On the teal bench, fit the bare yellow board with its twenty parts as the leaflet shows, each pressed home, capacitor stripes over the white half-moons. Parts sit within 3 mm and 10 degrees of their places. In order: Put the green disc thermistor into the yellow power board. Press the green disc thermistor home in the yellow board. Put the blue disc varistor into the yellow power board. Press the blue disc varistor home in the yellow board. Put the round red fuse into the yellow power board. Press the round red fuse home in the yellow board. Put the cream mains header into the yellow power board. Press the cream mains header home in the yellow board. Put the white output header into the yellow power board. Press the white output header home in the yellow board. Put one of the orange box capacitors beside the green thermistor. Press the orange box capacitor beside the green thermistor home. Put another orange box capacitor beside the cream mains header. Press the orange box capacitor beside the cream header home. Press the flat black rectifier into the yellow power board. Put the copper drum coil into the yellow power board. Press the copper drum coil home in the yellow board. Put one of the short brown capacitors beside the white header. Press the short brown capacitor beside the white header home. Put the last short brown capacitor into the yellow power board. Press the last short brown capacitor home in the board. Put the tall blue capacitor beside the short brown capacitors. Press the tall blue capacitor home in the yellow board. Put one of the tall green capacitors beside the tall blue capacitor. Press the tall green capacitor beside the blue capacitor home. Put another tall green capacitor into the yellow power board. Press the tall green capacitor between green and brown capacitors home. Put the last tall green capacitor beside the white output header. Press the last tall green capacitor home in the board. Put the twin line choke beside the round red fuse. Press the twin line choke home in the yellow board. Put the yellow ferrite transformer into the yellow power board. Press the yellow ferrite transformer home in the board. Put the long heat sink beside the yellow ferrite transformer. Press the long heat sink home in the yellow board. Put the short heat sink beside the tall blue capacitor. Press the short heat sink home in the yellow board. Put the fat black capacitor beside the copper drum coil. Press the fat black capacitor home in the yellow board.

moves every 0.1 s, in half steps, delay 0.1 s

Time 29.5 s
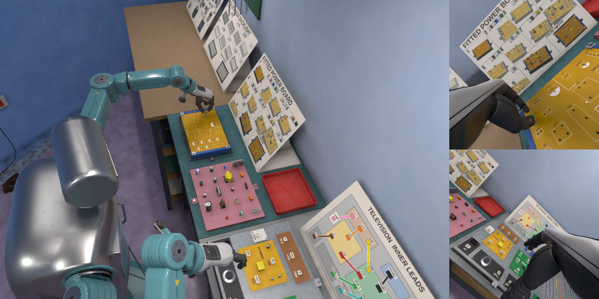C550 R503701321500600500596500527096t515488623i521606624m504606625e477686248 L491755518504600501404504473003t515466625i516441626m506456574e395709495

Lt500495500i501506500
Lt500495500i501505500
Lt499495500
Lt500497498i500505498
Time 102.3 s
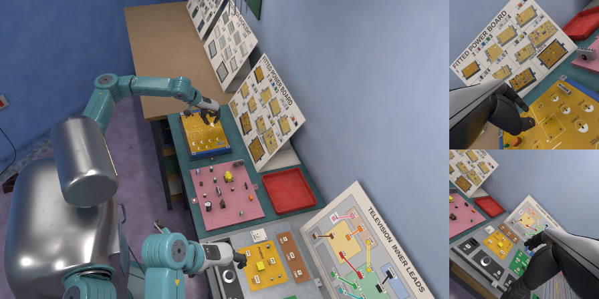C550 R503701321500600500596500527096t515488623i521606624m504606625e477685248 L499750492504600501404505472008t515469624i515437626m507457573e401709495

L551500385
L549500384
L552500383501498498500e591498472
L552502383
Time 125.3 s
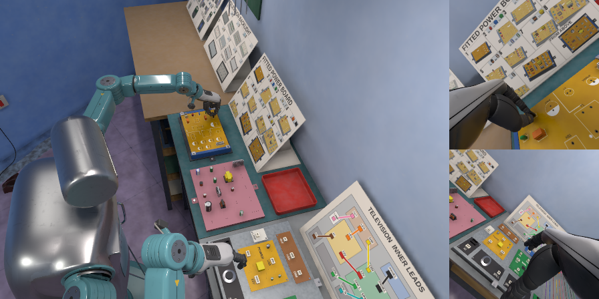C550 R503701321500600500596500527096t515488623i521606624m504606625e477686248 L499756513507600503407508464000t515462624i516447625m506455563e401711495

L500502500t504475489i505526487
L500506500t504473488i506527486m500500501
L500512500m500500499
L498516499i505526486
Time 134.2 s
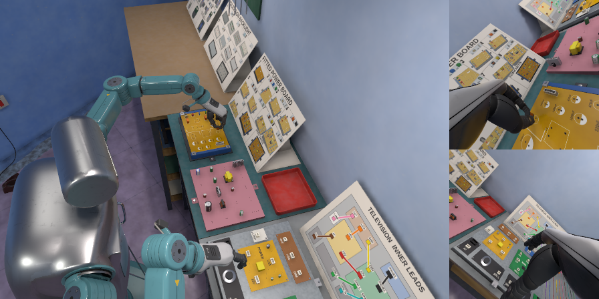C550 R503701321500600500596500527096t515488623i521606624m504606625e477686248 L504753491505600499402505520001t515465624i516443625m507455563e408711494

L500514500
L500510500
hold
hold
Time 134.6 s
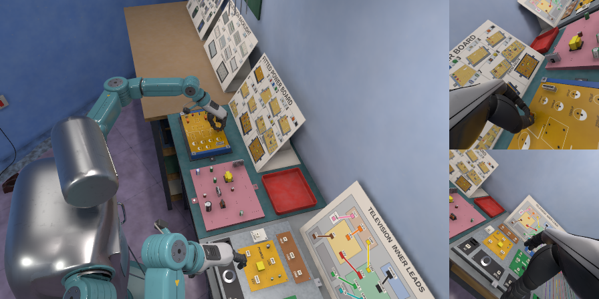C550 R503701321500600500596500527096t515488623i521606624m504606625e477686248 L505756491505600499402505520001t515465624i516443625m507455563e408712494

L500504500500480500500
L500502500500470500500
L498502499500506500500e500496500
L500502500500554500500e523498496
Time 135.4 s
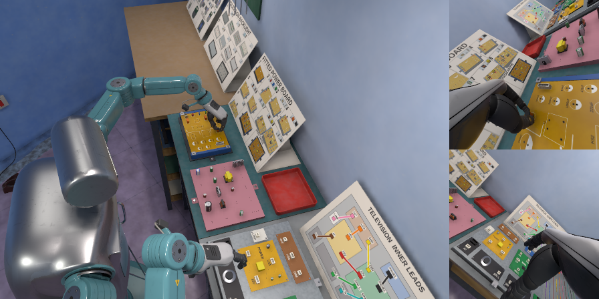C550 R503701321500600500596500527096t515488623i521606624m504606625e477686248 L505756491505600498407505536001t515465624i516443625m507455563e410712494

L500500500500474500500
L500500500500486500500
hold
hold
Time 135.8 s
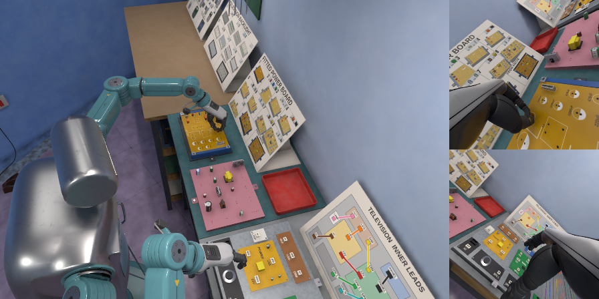C550 R503701321500600500596500527096t515488623i521606624m504606625e477685248 L505756491505600499402505520001t515465624i516443625m507455563e408711494

Lt501490497i501510497
L500500500t500497499i500503499
L500502500t500501500i500499500
Lt500502500
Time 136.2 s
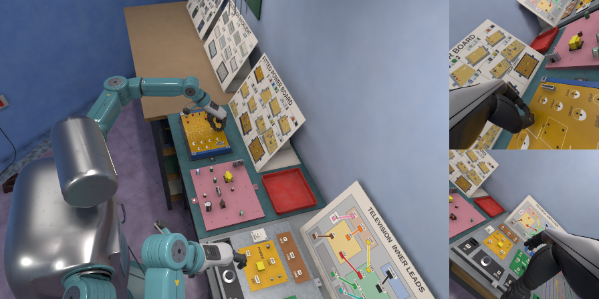C550 R503701321500600500596500527096t515488623i521606624m504606625e477685248 L505756491505600499402505520002t515465624i516442626m507455563e408711494

Lt500502500i500498500
Lt500502500i500498500
Lt500502500
Li499497500m500500502
L500496500m500501505
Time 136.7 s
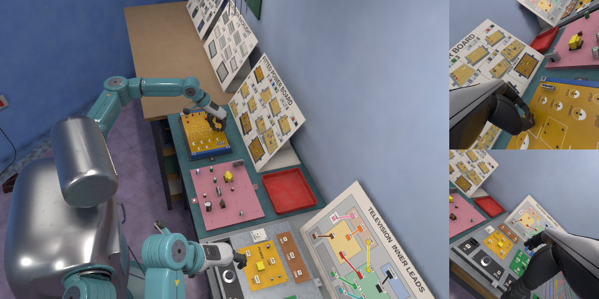C550 R503701321500600500596500527096t515488623i521606624m504606625e477685248 L505757491505600499402505520006t515468624i516439625m507455563e408711494

L501484498500504500500m500501504
L501472498499508502500t500501500i500499500m499501507
L501478498499508502500m499500505
hold
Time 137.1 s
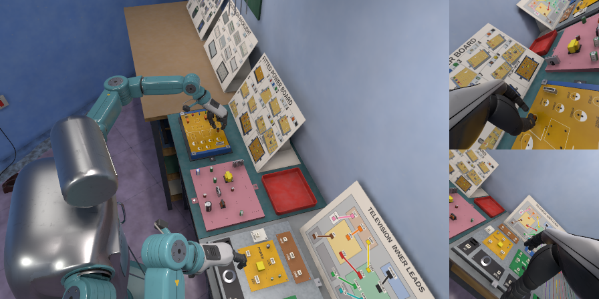C550 R503701321500600500596500527096t515488623i521606624m504606625e477685248 L505753491504600499403505524007t515469624i515437626m506457569e408711494

Lm500500502
Lt500499501i500503500m500500503
Lt500496501i500505500m500500503
Lt500496500i500506500
Lt500494500i501506500
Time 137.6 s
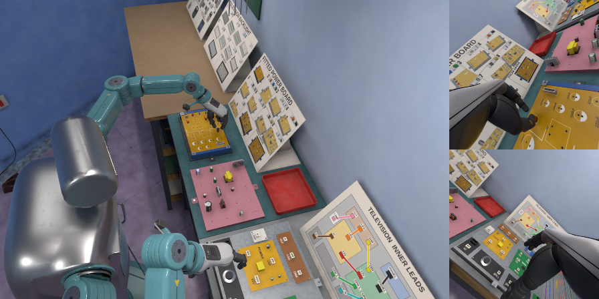C550 R503701321500600500596500527096t515488623i521606624m504606625e477685248 L505752490504600499403504524006t515469625i515439626m506457573e409710494

Lt500494500i501506500
Li501506500
Lt500495500i500506500
Lt500498499i500503499
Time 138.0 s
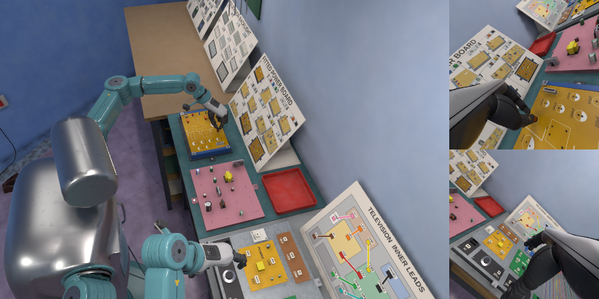C550 R503701321500600500596500527096t515488623i521606624m504606625e477685248 L505752490504600499403504524000t515462625i516445626m506457574e409710494

Lt500493498i501507498m500500499
L500506500t501490497i502510497m500500497
L500512500t501492497i502508497
L500516500t501496499i501505499m500500497
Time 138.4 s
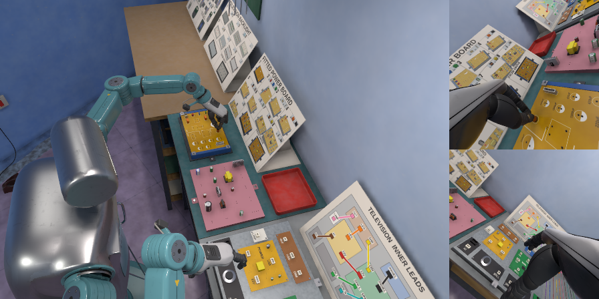C550 R503701321500600500596500527096t515488623i521606624m504606625e477685248 L505753490504600499403504524000t515459624i517449626m506457573e409711494

L500518500i500503499m500500497
L499522502t501491498i500506498
L499526502t501487496i501511496m500500497
L501526503m500500497
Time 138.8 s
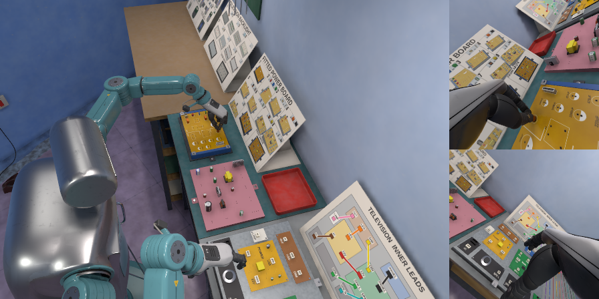C550 R503701321500600500596500527096t515488623i521606624m504606625e477685248 L505754490505600499403505524000t515459624i517449626m506457569e409711494

L501526503501500503500m500500497
Lt502490497i502510497m500500497
Lt501490497m500499498
Lt501491497i501508497
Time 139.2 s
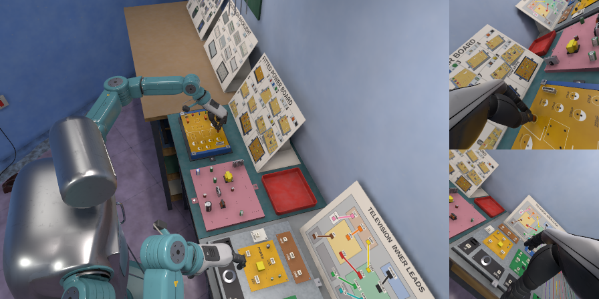C550 R503701320500600500596500527096t515488623i521606624m504606625e477686248 L505754490505600499403505524000t515459624i517449625m506456565e409711494

L501518503t501495499i500503499m500500502
L501506503t501497500i500501500m500501505
L499494497499502502500t500498500i500501500
L498482488500504500500t500503500i499495501m500500505
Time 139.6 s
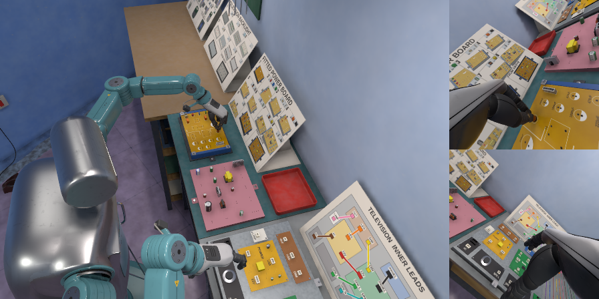C550 R503701321500600500596500527096t515488623i521606624m504606625e477686248 L505753490504600499403504524000t515459625i517448626m506457568e409711494

L495476465501510498500t500510499i498490500m500500505
L490480435500518500500t501511499i499488499
L485488410500524500500i499490499m500500503
L484496390500530500500t500505500e504494500
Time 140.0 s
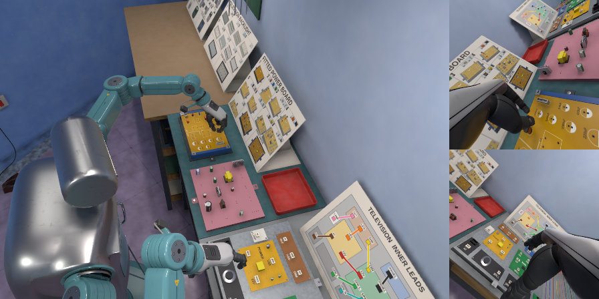C550 R503701321500600500596500527096t515488623i521606624m504606625e477685248 L503749481504600499406504533005t515468624i516440625m506457573e409710494

L482500380498534499500e512494498
L481500376498536499500
L481500376498536499500
L481502376497536501500
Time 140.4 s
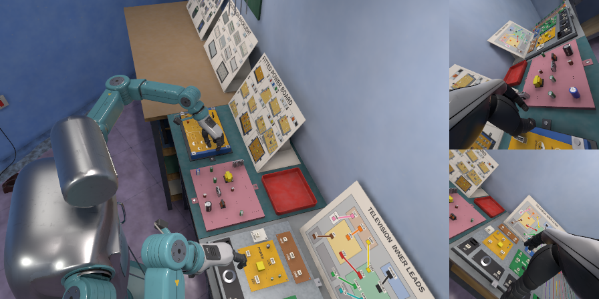C550 R503701321500600500596500527096t515488623i521606624m504606625e477685248 L500749455505600498417505555010t515471624i515436625m506457575e410710494

L481502378499534502500
L481500378500534500500e554498485
L481500382498534499500e557496482
L484500392497532501500
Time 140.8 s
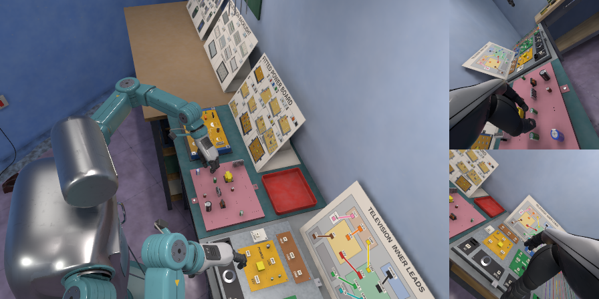C550 R503701321500600500596500527096t515488623i521606624m504606625e477686248 L495749426504600497436505576010t515471624i515436625m506457575e423710490

L487502410497526501500
L489506433498518499500
L493506458500510500500
L496504483500506500500
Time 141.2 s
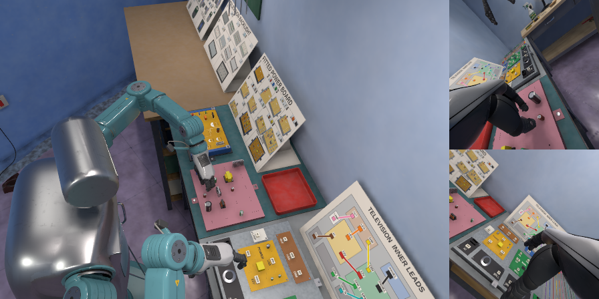C550 R503701321500600500596500527096t515488623i521606624m504606625e477686248 L493750412503600496447505584010t515471624i515436625m506457575e431711487

hold
hold
hold
L501520498
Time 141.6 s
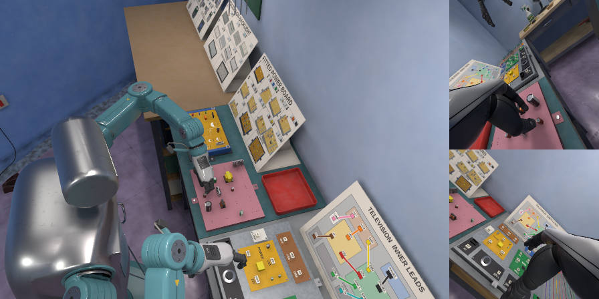C550 R503701321500600500596500527096t515488623i521606624m504606625e477686248 L493750411503600496448505585010t515471624i515436625m506457575e432711487

L503538499
L500542500
L500536500
L500528500
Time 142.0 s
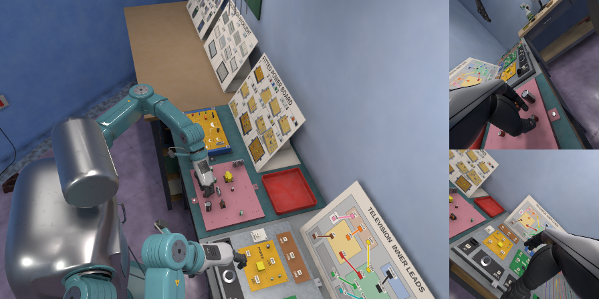C550 R503701321500600500596500527096t515488623i521606624m504606625e477686248 L493757411503600496448505585010t515471624i515436625m506457575e432714486

L500522500
hold
hold
hold
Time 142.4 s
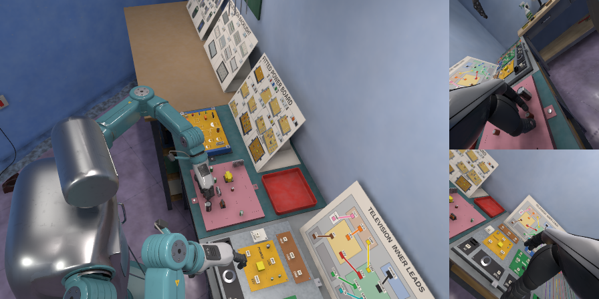C550 R503701321500600500596500527096t515488623i521606624m504606625e477686248 L493761411503600496448505585010t515471624i515436625m506457575e432716486

Lt500494500i500505500
hold
Li500505500
Lt500495500i501506500
Lt500496500
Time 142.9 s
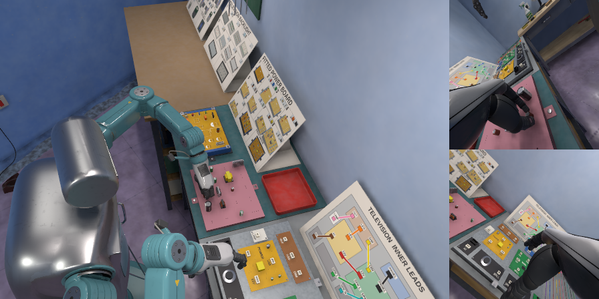C550 R503701321500600500596500527096t515488623i521606624m504606625e477686248 L493761411503600496448505585003t515466624i516440626m506457575e432716486

Lt500498499i500503499
Lt501494497i501507497m500500498
Lt501489496i502511496m500500497
L500496500t501486495i502512495m500500497
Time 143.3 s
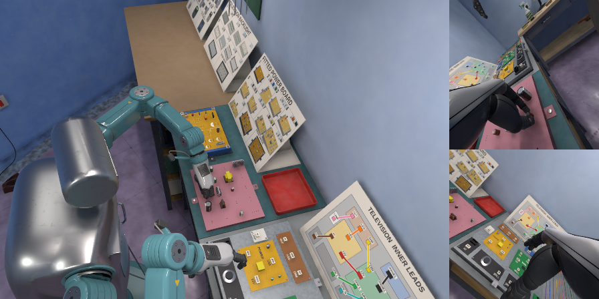C550 R503701321500600500596500527096t515488623i521606624m504606625e477686248 L493761411503600496448505585001t515465624i516443625m506456574e432716486

L500488500t501487496m500500497
L500474500m500500497
L500460500m500500497e502476501
L500462500m500500497
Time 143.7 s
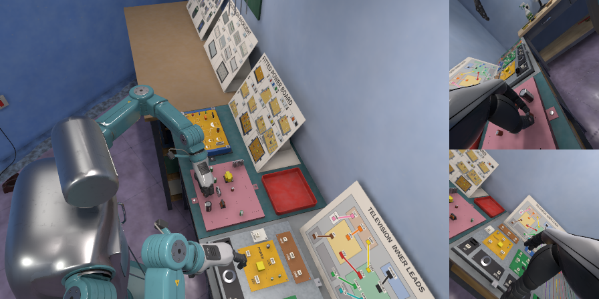C550 R503701321500600500596500527096t515488623i521606624m504606625e477686248 L493757411503600496448505585000t515465624i516443625m506456570e432715486

L500480500
Lm500500497
hold
Lm500500497
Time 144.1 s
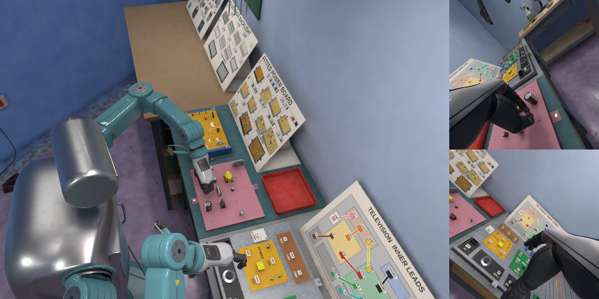C550 R503701321500600500596500527096t515488623i521606624m504606625e477686248 L493753411503600496448505585000t515465624i516443625m506456566e432712487

L499498502500496500500
L501488513500480500500m500499497
L500478526500460500500
L501480535500442500500
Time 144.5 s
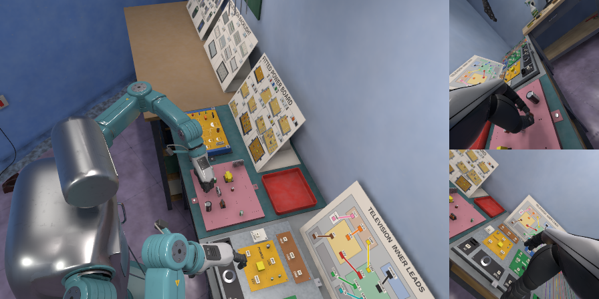C550 R503701321500600500596500527096t515488623i521606624m504606625e477686248 L493751413503600496440505580000t515465624i516443625m506455564e431711487

L500488541500434500500
L502492544500430500500
L501496546500428500500
L502498544500426500500
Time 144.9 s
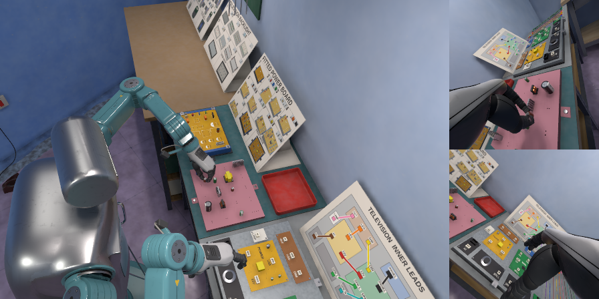C550 R503701321500600500596500527096t515488623i521606624m504606625e477686248 L493749422505600498410505543001t515465624i516443625m506455563e424709490

L500498543500426500500e502492501
L502498544500428500500e513490495
L502500544500428500500e521494491
L502502544500428500500e529498488
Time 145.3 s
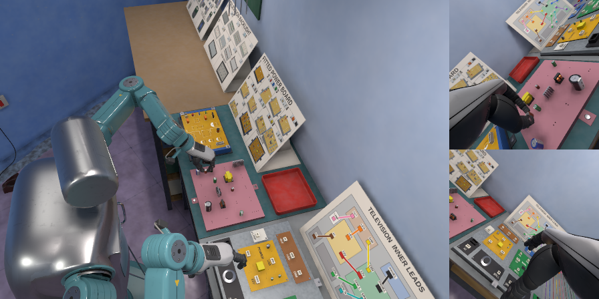C550 R503701321500600500596500527096t515488623i521606624m504606625e477686248 L493748431506600500401506491001t515465624i516443625m506455563e424708490

L502502544502428501500e537496483
L502500544502428501500e540496482
L502500544502428501500e537496483
L500502543499426502500e536488480
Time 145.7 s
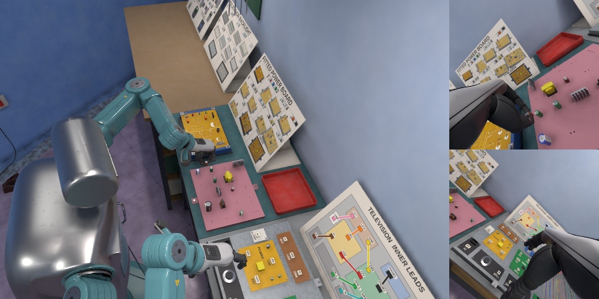C550 R503701321500600500596500527096t515488623i521606624m504606625e477686248 L494748441505600503418506443001t515465624i516443625m506455563e430707487

L500502543499426502500e534470479
L502502544501428503500e530454480
L502500544501428503500e529452475
L502500544502428501500e525452476
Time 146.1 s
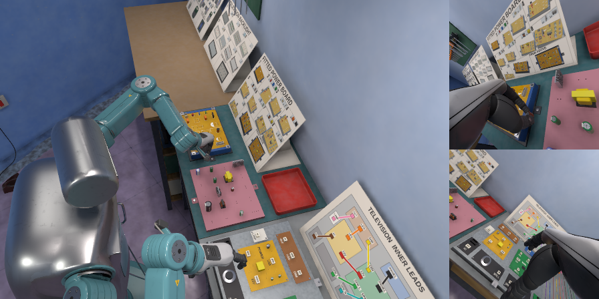C550 R503701321500600500596500527096t515488623i521606624m504606625e477686248 L494749450502600504459505409001t515465624i516443625m506455563e437702483

L502500544502428501500e523454475
L503502546500428500500e521458474
L503504546500428500500t503487496i502511496e519458473
L501506546500428500500e521458470
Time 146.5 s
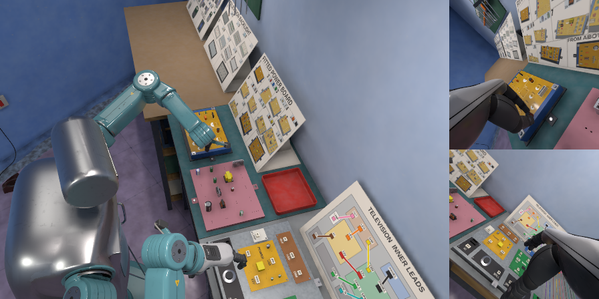C550 R503701321500600500596500527096t515488623i521606624m504606625e477686248 L494749460499600505511505401001t515465624i516443625m506455563e442692478

L500508541500432500500e520466472
L502518533502448501500e517484479
L502528522502468501500e516504487
L503526510500484500500
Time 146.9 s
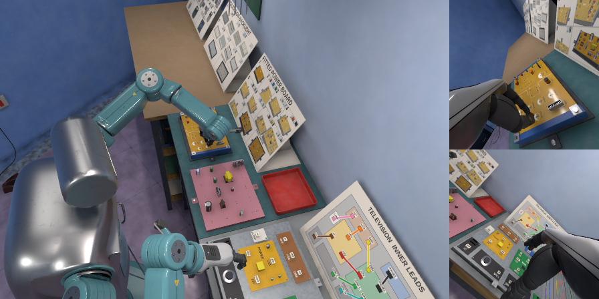C550 R503701321500600500596500527096t515488623i521606624m504606625e477686248 L494752468497600505551506414000t516464624i516443625m506455563e446686473

L499518502
L498514499
L500510500
hold
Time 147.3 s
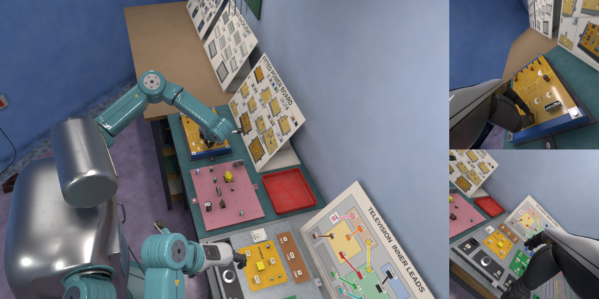C550 R503701321500600500596500527096t515488623i521606624m504606625e477686248 L494756468497600504555505417000t516464624i516443625m506455563e447688473

L500502500
hold
Lt500487496
hold
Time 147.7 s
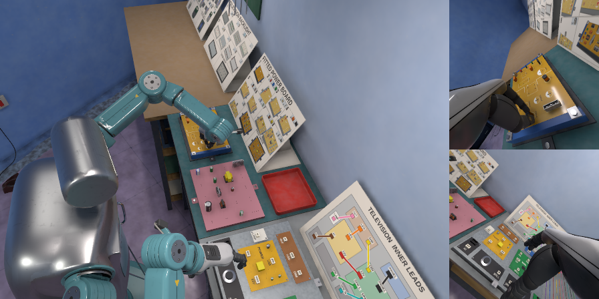C550 R503701321500600500596500527096t515488623i521606624m504606625e477686248 L494756468497600504555505417000t516464624i516443625m506455563e447688473

Lt500494498i501506498
L500500500t501500500i500501500
Lt501501500i500499500
Lt501502500i500499500
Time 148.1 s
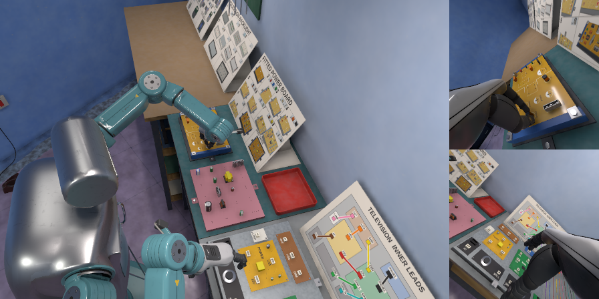C550 R503701321500600500596500527096t515488623i521606624m504606625e477686248 L494756468497600504555505417002t516465624i516442625m506455563e447688473

Lt500502500i500498500
Lt500502500
hold
Li499498500m500500502
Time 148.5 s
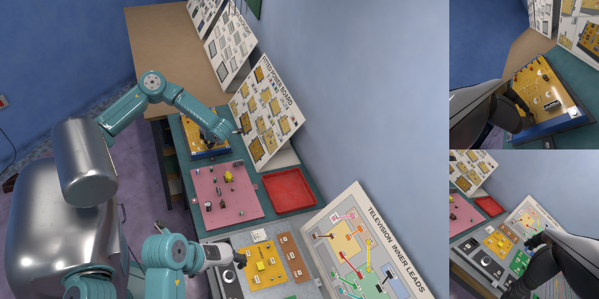C550 R503701321500600500596500527096t515488623i521606624m504606625e477686248 L494756468497600504555505417005t516468624i516440625m506455563e447688473

L500492500500502500500t499501500m500501507
L499478502498508499500i499498500m500501505
L499476502499508497500t499496500i501505500m500501509
L499486502
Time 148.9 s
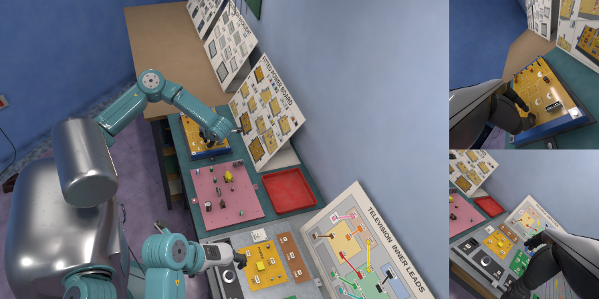C550 R503701321500600500596500527096t515488623i521606624m504606625e477686248 L494753469498600504552504415007t516468624i515438625m506456568e446687473

L502498501500502500500
Lt499496500i500505500
Lt500496500i500505500
Lt500496500i500505500
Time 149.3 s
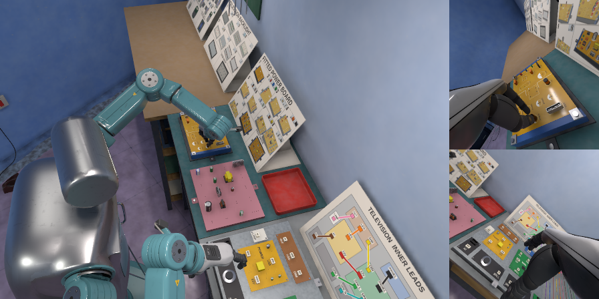C550 R503701321500600500596500527096t515488623i521606624m504606625e477686248 L494753469498600504551504414000t515463624i516444626m506457574e445686474

Lt500496500i501504499
Lt500496500
L500502500t500499499i500503499
L500510500t500497499i500505499m500500498
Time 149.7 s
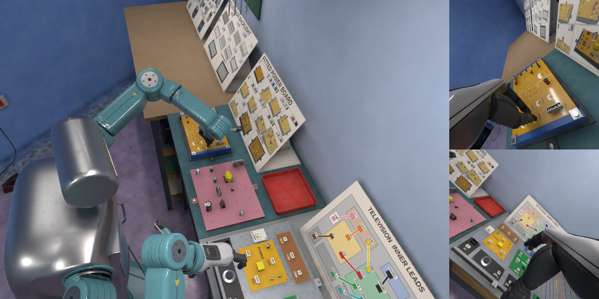C550 R503701321500600500596500527096t515488623i521606624m504606625e477686248 L494753469498600504551504414000t515460625i517448625m506457574e445686473

L500514500m500500497
L500516500m500500497
L500520500t501493498i502509497m500500497
L500524500t501489497i502511496m500500497
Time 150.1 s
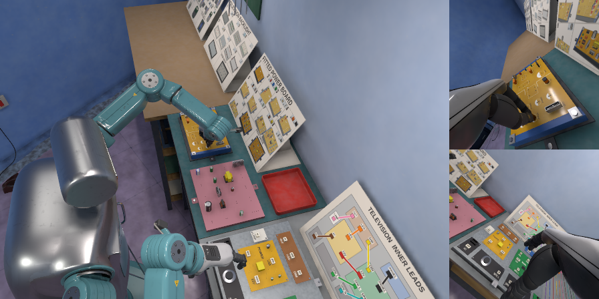C550 R503701321500600500596500527096t515488623i521606624m504606625e477686248 L494754469498600504551504414000t515460624i517449625m506457571e446687474

L500524500m500500497
L499524502m500500497
Lm500500497
hold
